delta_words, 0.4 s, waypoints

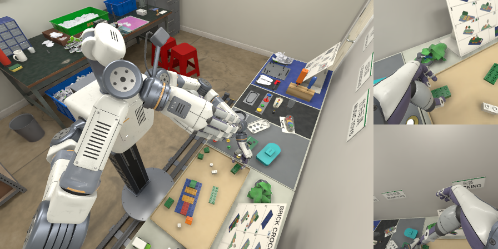R 71 328 321, 61 62 50, 66 -4 -75, 96, tips 15 -12 123, 21 106 124, 4 106 125, -13 107 122, -28 104 102. L 292 984 526, -35 87 -35, -70 1 72, 27, tips 15 -18 124, 15 -76 125, 7 -43 74, -10 -40 66, -22 -39 59. Base. Camera 1052, 0 77 64, 100 0 0

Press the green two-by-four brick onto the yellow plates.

R right 0 L left 1 down 16 tipleft 1 close 1t499499500i500500500m500500500r500499500l500500499 B500500500
